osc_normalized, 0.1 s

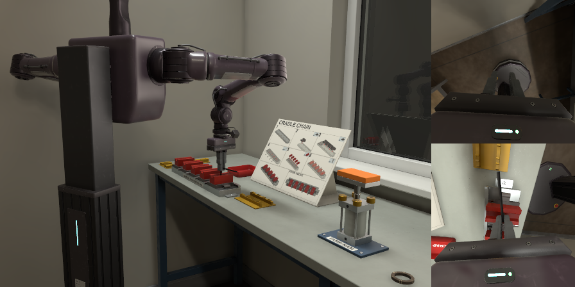R 379 -200 101, -1 0 -100, -95 32 0, 4. L 285 369 141, 0 0 -100, 57 -82 0, 26. Base. Camera -977 -970 471, 85 50 -17, 51 -86 0

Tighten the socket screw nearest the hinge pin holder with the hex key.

[0.003, -0.001, -0.001, 0.006, -0.003, 0.323, 0.99, 0.000, 0.000, 0.000, 0.000, 0.000, 0.000, 0.53, 0.000, 0.000, 0.000]
